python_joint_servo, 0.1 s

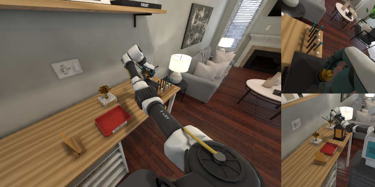R joints 71 18 42 -33 -109 75, 564 -508 261, 0 0 -100, -24 -97 0, 33, tips 15 23 124, 24 71 126, 7 71 126, -10 40 66, -22 39 59. Torso joints 410. Base. Head -37 38. Camera 66 -57 625, 62 -47 -62, -61 -80 0
arm.servo_j([1.244, 0.310, 0.738, -0.579, -1.894, 1.308])
arm.gripper.move(0.033)
arm.move_thumb(0.015, 0.023, 0.124)
arm.move_index(0.024, 0.071, 0.126)
arm.move_middle(0.007, 0.071, 0.126)
arm.move_ring(-0.010, 0.040, 0.066)
arm.move_little(-0.022, 0.039, 0.059)
torso.move(0.410)
base.move(0.000, 0.000, 0.000)
head.move(-0.650, 0.664)

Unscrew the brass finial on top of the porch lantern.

arm.servo_j([1.285, 0.302, 0.654, -0.602, -1.902, 1.389])
